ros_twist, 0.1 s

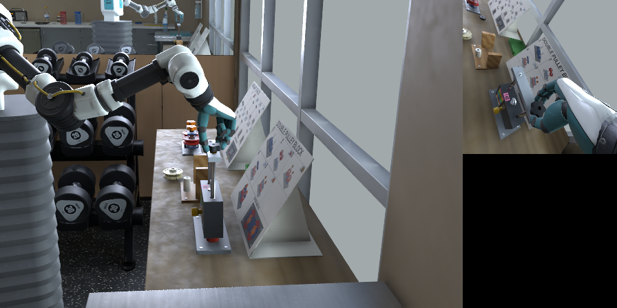R 511 -539 275, 0 0 -100, 91 42 1, 32, tips 15 22 124, 24 68 125, 6 70 125, -10 40 66, -21 40 59. Base. Camera 60 -1771 661, 36 88 -30, 93 -37 2

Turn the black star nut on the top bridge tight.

twist: {linear: {x: 0.003, y: -0.004, z: 0.000}, angular: {x: 0.00, y: 0.00, z: -0.07}}
gripper: {position: 0.026}
thumb: {thumb_x: 0.005, thumb_y: 0.082, thumb_z: -0.015}
index: {index_x: -0.004, index_y: -0.012, index_z: -0.010}
middle: {middle_x: -0.001, middle_y: -0.012, middle_z: -0.010}
ring: {ring_x: 0.003, ring_y: 0.000, ring_z: -0.012}
little: {little_x: 0.000, little_y: 0.000, little_z: 0.000}
cmd_vel: {linear: {x: 0.000, y: 0.000}, angular: {z: 0.00}}
